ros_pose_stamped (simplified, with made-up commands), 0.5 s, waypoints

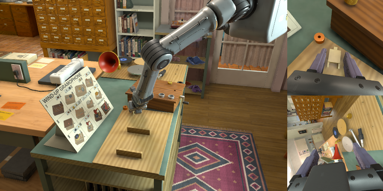R 505 -258 345, 88 -2 -47, -47 -7 -88, 94. L 477 337 29, 58 -40 -71, -57 -82 0, 47. Base. Camera -389 1195 798, 60 -64 -49, -73 -68 -1
right_pose: {position: {x: 0.5054, y: -0.2582, z: 0.3451}, orientation: {x: -0.623, y: 0.590, z: -0.381, w: 0.345}}
right_gripper: {position: 0.0940}
left_pose: {position: {x: 0.4765, y: 0.3366, z: 0.0293}, orientation: {x: 0.882, y: -0.274, z: 0.365, w: 0.116}}
left_gripper: {position: 0.0466}
base: {forward: 0.0000, left: 0.0000, turn_left: 0.000}

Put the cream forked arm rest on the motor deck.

left_pose: {position: {x: 0.4769, y: 0.3367, z: 0.0291}, orientation: {x: 0.882, y: -0.274, z: 0.365, w: 0.115}}
left_gripper: {position: 0.0066}
base: {forward: -0.0001, left: 0.0000, turn_left: 0.000}
